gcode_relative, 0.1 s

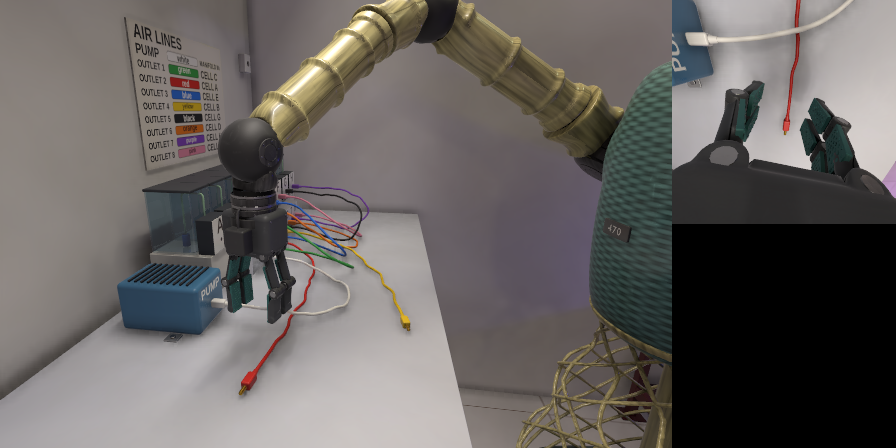R 808 105 95, 0 0 -100, -91 42 -1, 60. Base. Camera 689 629 379, 0 -96 -29, -100 0 1

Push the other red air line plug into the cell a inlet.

G91 G1 X0.0 Y15.1 Z-3.5 A-0.4 B0.3 C2.8 S60.1
